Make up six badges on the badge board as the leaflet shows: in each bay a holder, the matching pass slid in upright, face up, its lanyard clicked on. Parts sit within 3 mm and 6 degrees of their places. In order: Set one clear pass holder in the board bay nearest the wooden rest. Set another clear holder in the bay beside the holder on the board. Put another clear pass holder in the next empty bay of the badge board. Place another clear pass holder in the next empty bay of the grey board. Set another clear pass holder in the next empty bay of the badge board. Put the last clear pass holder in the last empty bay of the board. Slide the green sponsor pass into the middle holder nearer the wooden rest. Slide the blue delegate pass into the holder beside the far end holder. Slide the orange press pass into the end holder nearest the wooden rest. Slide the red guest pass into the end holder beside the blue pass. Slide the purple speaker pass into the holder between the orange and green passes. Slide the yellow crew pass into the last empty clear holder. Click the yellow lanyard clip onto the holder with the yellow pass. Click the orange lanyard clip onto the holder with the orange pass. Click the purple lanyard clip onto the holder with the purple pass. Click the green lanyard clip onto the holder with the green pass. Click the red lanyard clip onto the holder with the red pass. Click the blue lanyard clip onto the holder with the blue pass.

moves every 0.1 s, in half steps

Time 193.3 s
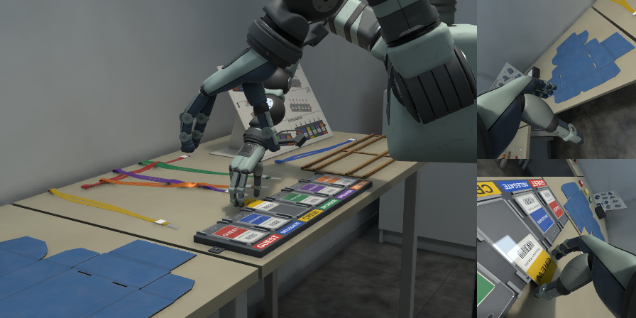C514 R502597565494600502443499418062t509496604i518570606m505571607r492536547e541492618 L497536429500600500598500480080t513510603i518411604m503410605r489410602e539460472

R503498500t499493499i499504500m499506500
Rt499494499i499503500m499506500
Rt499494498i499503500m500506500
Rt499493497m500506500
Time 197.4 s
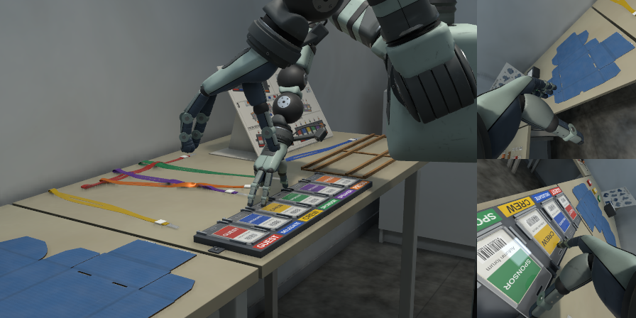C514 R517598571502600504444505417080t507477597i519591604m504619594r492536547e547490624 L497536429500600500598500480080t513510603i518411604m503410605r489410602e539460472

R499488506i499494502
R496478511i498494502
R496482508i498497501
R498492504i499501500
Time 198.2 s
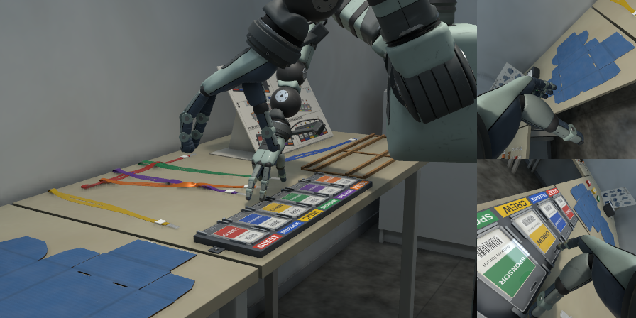C514 R516595572503600504444505417080t507477597i517588605m504619594r492536547e549487624 L497536429500600500598500480080t513510603i518411604m503410605r489410602e539460472

Rt502505503i498501499m499464512r500500501
Rt504509505i496501499m500428495r500499504
Rt505511505i496502499m501428470r500500506
Rm503454458r500500506
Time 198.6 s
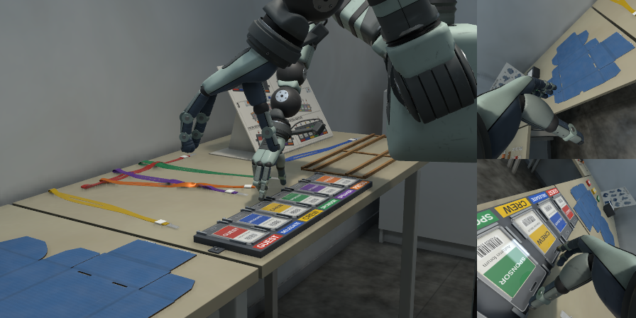C514 R516595572503600504444505417066t511486602i514586605m504543583r492535551e549487624 L497536429500600500598500480080t513510603i518411604m503410605r489410602e539460472

Rt502505502r500499505
hold
Rm500499496
hold
R492496496t500508501i500497501
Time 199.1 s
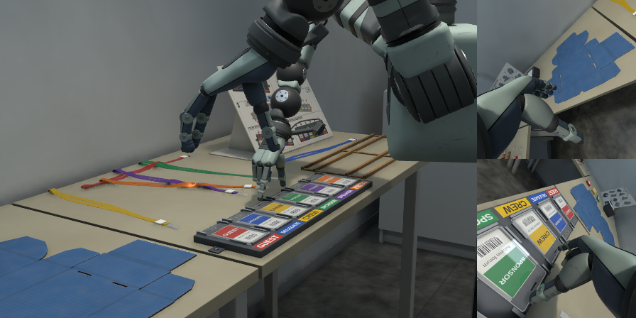C514 R516595572503600504444505417060t512489603i513588604m505537563r492534555e549487624 L497536429500600500598500480080t513510603i518411604m503410605r489410602e539460472

R470492487t501510498i500494501
R446492478t500513493i500490498
R425492469498504501500t500512489i500489493
R413494463t500511488i500490488
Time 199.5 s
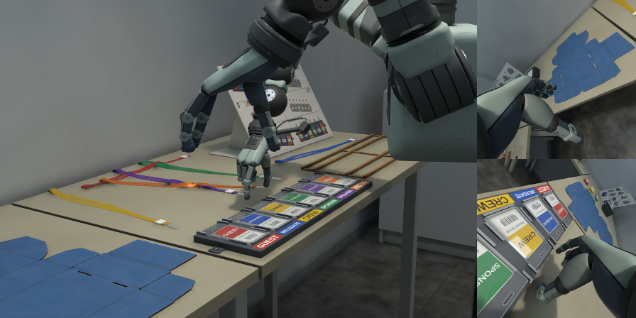C514 R505594568503600504443505418040t513504598i513577603m505536562r492534555e544487618 L497536429499600500598500480080t513510603i518411604m503410605r489410602e539460472

R409496461497506502500t501510492i500491488
R409498461498506504500t501511496i501491493
R409498461498506504500t501510499i501491497
R410500462t500504500i500495500
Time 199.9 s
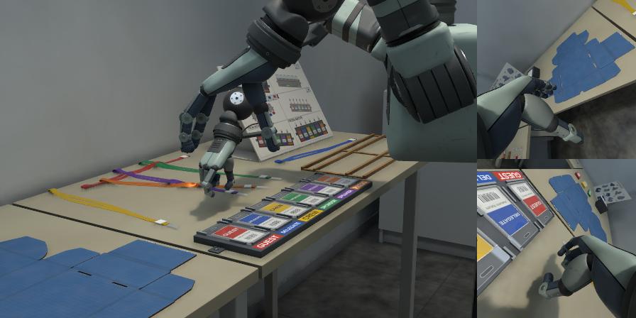C514 R486593559501600502440503420022t514516591i514565592m505536562r492534555e535492608 L497536429500600500598500480080t513510603i518411604m503410605r489410602e539460472

R410500462497506502500t500501500i500495500
R410504462497506502500i500496500
R411510461498506504500
R422518466t500502500
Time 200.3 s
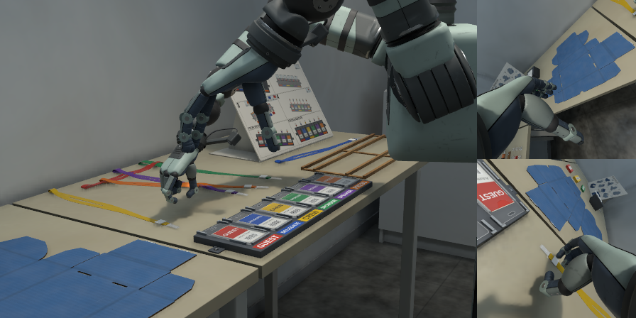C514 R466595550501600501437501422018t514518591i514560592m505536562r492534555e527501598 L497536429500600500598500480080t513510603i518411604m503410605r489410602e539460472

R445524476498502501500t500501499i501498499
R469524488498502501500t500505499i501494498m500500498r500500499
Rt500501500i500499500m500501500r500500501
R500502500i499501501m500500501
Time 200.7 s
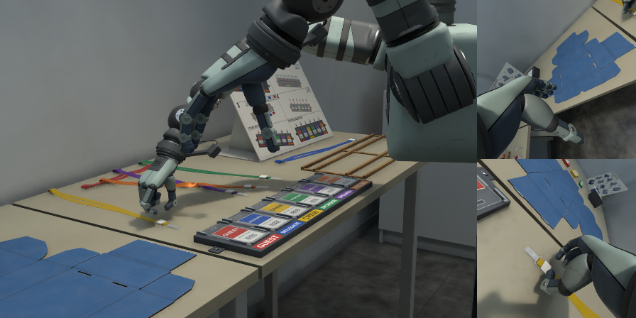C514 R458599547500600500436500423013t514521590i515556590m505537561r492534555e523509593 L497536429500600500598500480080t513510603i518411604m503410605r489410602e539460472

Rm500500501r500500501
hold
R501504502i500501500
R500516503
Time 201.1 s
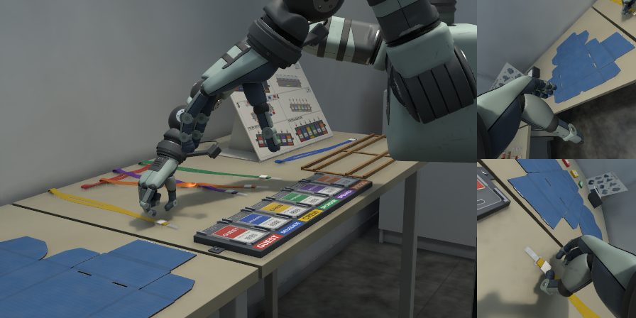C514 R458599547500600500436500423015t514520591i514559592m505537562r492534556e523509593 L497536429499600500598500480080t513510603i518411604m503410605r489410602e539460472

R501524504
R501522504
R501516502
R501510502
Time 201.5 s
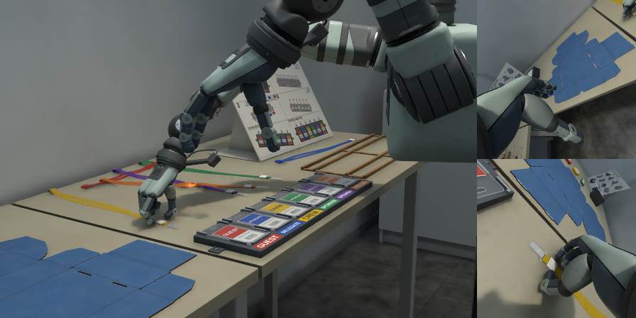C514 R457604547500600500436500423015t514520591i514559592m505537562r492534556e522513592 L497536429500600500598500480080t513510603i518411604m503410605r489410602e539460472

R503506500
hold
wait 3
Rt500503500i500497500
Rt501505500i501495500
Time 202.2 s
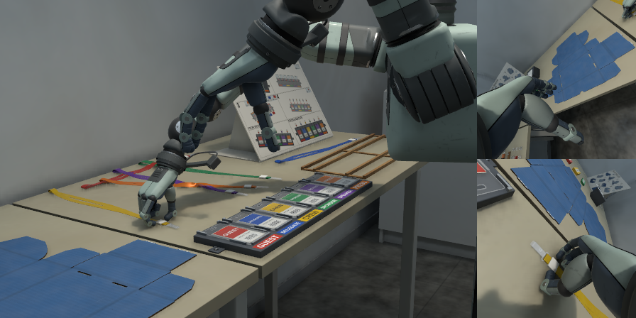C514 R457605547500600500436500423015t514520591i514558591m505537562r492534556e522513592 L497536429500600500598500480080t513510603i518411604m503410605r489410602e539460472

hold
Ri500496501
Rt500502500i500496501
Rt500501500i500498501
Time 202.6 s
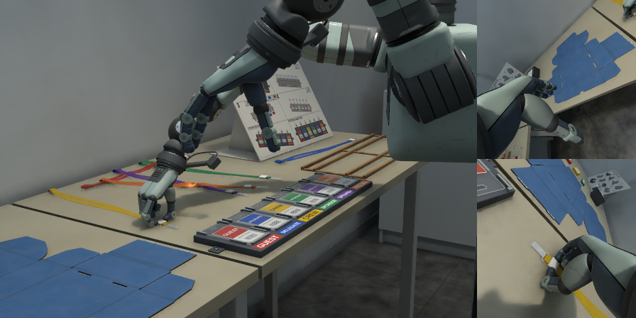C514 R457605547500600500436500423008t515524591i515553592m505537562r492534556e522513592 L497536429500600500598500480080t513510603i518411604m503410605r489410602e539460472

Rt499499499i500499499r500500499
Rt500502498i501497498m500500498r500500497
Rt500504497i501495497m500500497
hold
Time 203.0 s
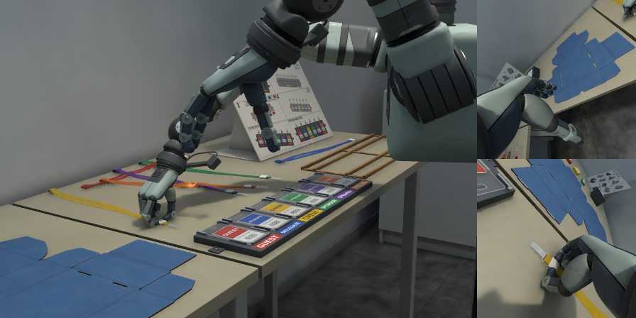C514 R457605547500600500436500423007t514525590i515552591m505537561r492534554e522513592 L497536429500600500598500480080t513510603i518411604m503410605r489410602e539460472

Rt501506498i501494498m500500497r500500498
Rm500500497r500500498
Rr500500498
Rm500500497r500500498
hold
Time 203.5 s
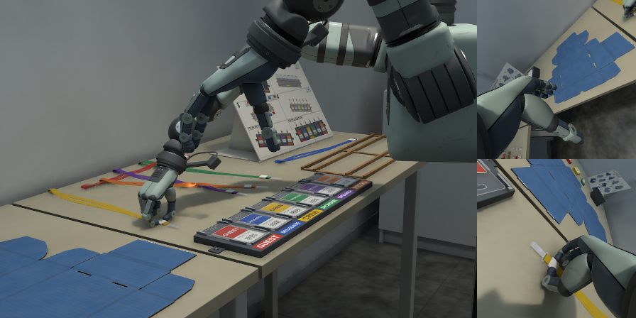C514 R457605547500600500436500423007t514525590i515552591m505537556r492534551e522513592 L497536429500600500598500480080t513510603i518411604m503410605r489410602e539460472

R501496502m500500498r500500498
R502488503m500500498r500500498
R508476504
R519464509e509472518
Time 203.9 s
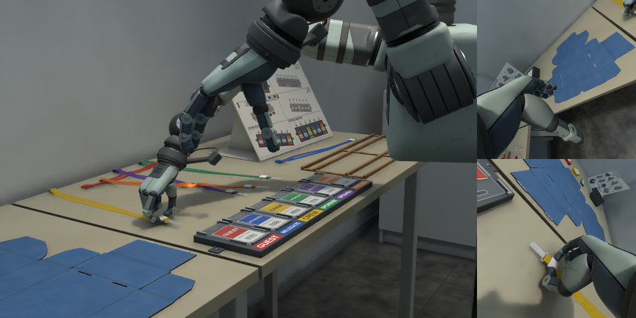C514 R458602547500600500436500423007t515525590i515552591m505537554r492534549e523511593 L497536429500600500598500480080t513510603i518411604m503410605r489410602e539460472

R536456518500498500500m500501499r500501499
R558454532500496500500
R575462541500496500500
R585476544500494500500
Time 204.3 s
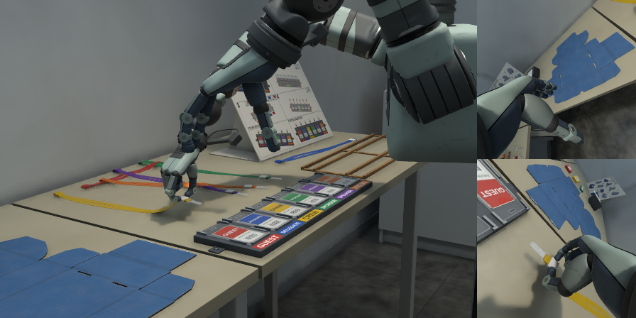C514 R471594554499600500438500422007t515525590i515552591m505538553r492535548e528500601 L497536429500600500598500480080t513510603i518411604m503410605r489410602e540460472

R588488545499492498500r500501499
R589496546499492498500
R589504546499494498500
R586512546499494498500
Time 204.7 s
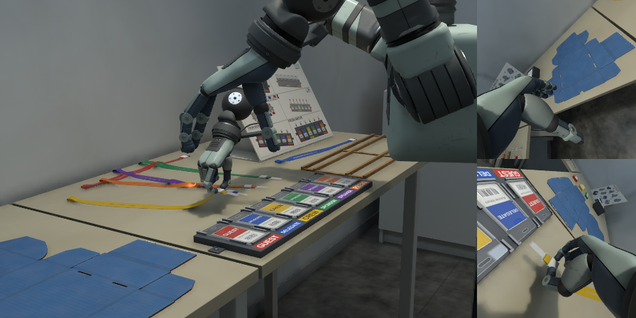C514 R489594564500600500442500419007t515525590i515552591m505538553r492536547e537492612 L497536429500600500598500480080t513510603i518411604m503410605r489410602e539460472

R574520540499494498500
R552526526e514514532
R531526515e503518520
R515514506e499512508
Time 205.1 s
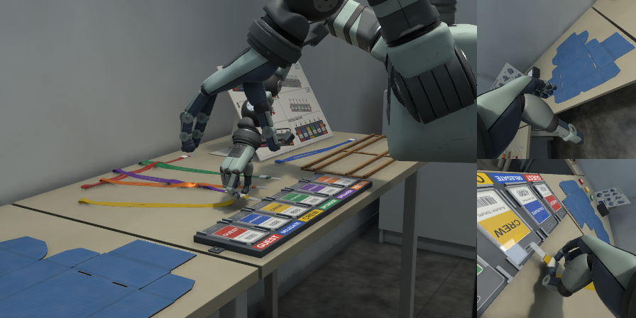C514 R499599569501600499444500417007t515525590i515552591m505538553r492536547e541494619 L497536429499600500598500480080t513510603i518411604m503410605r489410602e539460472

hold
hold
hold
R502502499501500502500
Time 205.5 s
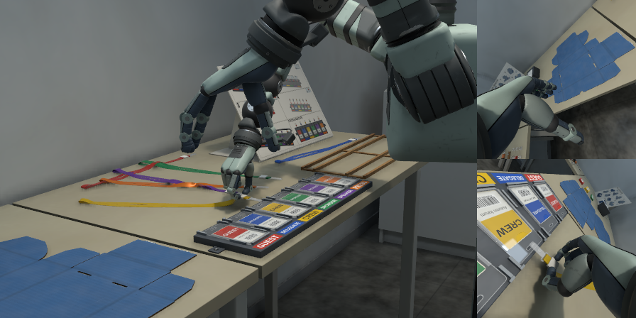C514 R499599569501600499444500417007t515525590i515552591m505538553r492536547e541494620 L497536429500600500598500480080t513510603i518411604m503410605r489410602e539460472

R500508497502500503500
R500512497
R502510499
R503506500
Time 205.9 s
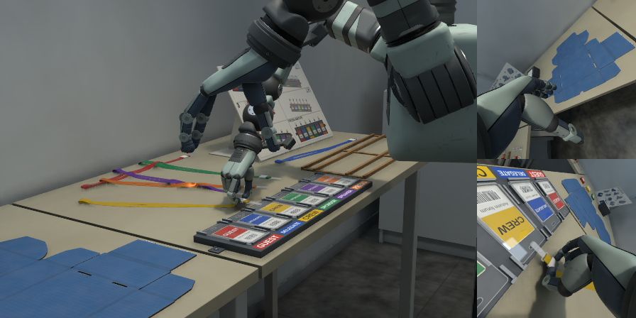C514 R499601568500600500444500417007t515525590i515552591m505538553r492536547e539495619 L497536429500600500598500480080t513510603i518411604m503410605r489410602e539460472

hold
hold
Rt501504499i501495498
Rt500501499i500498499
Rt500499500i500501500
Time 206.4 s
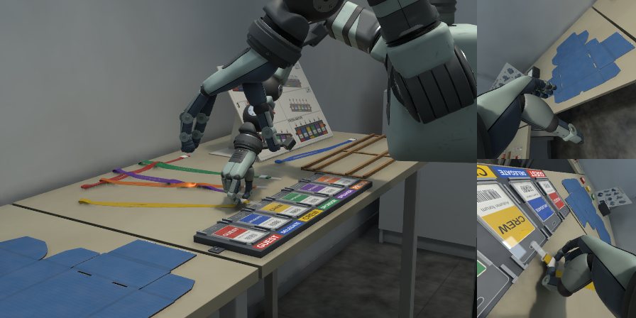C514 R499601569499600500444500417007t515525590i515552591m505538553r492536547e539496619 L497536429500600500598500480080t513510603i518411604m503410605r489410602e539460472

hold
Rt500498500i500501500
Ri500501500
Rt499496500i499503500
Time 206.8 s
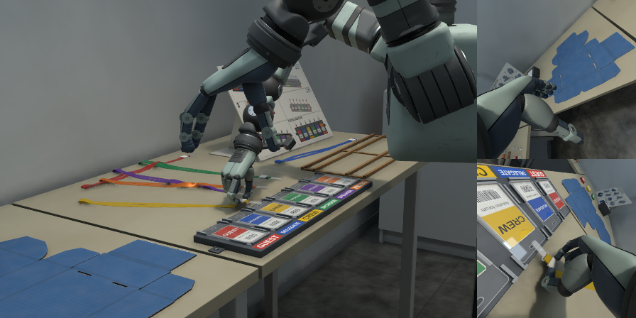C514 R499601569499600500444500417010t515523590i515554591m505538553r492536547e539496619 L497536429500600500598500480080t513510603i518411604m503410605r489410602e539460472

Rt499496500i499506500m500499503r500499502
Ri499505500m500499506r500498505
Rm500499506r500498506
Rm500500505r500499505
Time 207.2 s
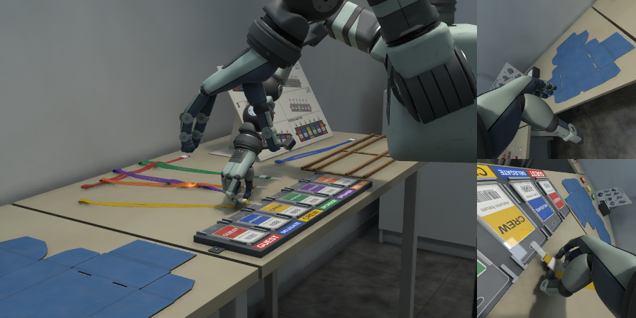C514 R499601569499600500444500417016t514519590i514559591m505536558r492534551e539496619 L497536429500600500598500480080t513510603i518411604m503410605r489410602e539460472

R501496502m500500504r500500504
R502490503
R504482502r500500502
R503478500
